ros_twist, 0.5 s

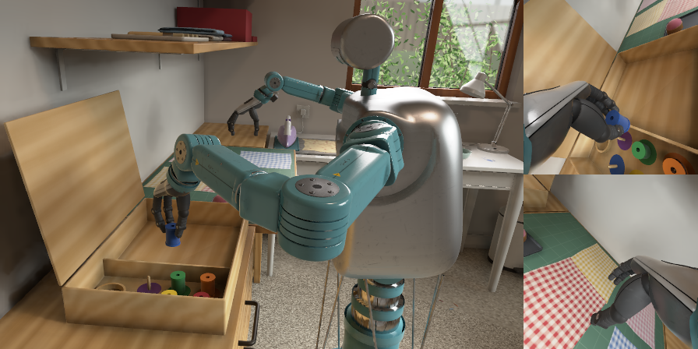R 513 -437 193, 0 0 -100, 97 22 0, 73, tips 15 3 125, 21 91 125, 4 91 125. L 489 295 141, 0 0 -100, -87 50 0, 23, tips 15 -27 124, 25 -64 126, 6 -65 125. Base. Camera 162 1010 532, 18 -93 -32, -98 -20 4

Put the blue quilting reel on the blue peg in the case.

right_twist: {linear: {x: 0.000, y: 0.000, z: 0.000}, angular: {x: 0.00, y: 0.00, z: 0.00}}
right_gripper: {position: 0.073}
right_thumb: {thumb_x: 0.000, thumb_y: 0.000, thumb_z: 0.000}
right_index: {index_x: 0.000, index_y: 0.000, index_z: 0.000}
right_middle: {middle_x: 0.000, middle_y: 0.000, middle_z: 0.000}
left_twist: {linear: {x: 0.060, y: 0.184, z: -0.038}, angular: {x: 0.00, y: 0.00, z: 0.19}}
left_gripper: {position: 0.008}
left_thumb: {thumb_x: 0.002, thumb_y: 0.000, thumb_z: 0.000}
left_index: {index_x: -0.002, index_y: 0.001, index_z: 0.000}
left_middle: {middle_x: 0.000, middle_y: 0.000, middle_z: 0.000}
cmd_vel: {linear: {x: 0.000, y: 0.000}, angular: {z: 0.000}}
